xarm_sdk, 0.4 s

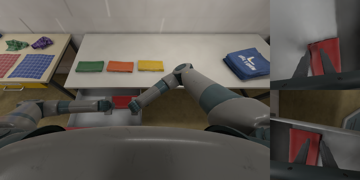R 386 4 734, 32 0 -95, -95 0 -32, 32. L 388 197 734, 31 -1 -95, 95 0 31, 32. Base. Head 0 62. Camera 119 2 1548, 47 0 -88, 0 -100 0
right.set_servo_cartesian([386.1, 3.6, 733.6, -161.6, 0.0, -90.1])
right.set_gripper_position(215)
left.set_servo_cartesian([387.8, 196.8, 734.4, 162.0, 0.2, 89.6])
left.set_gripper_position(210)
base.move(0.0, 0.0, 0.0)
head.move(0.0, 62.0)

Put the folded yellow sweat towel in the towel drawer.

right.set_servo_cartesian([379.8, 3.4, 767.7, -163.1, 0.0, -90.1])
right.set_gripper_position(235)
left.set_servo_cartesian([380.8, 196.8, 768.8, 163.1, -0.2, 89.6])
left.set_gripper_position(230)
base.move(0.0, -0.2, 0.0)
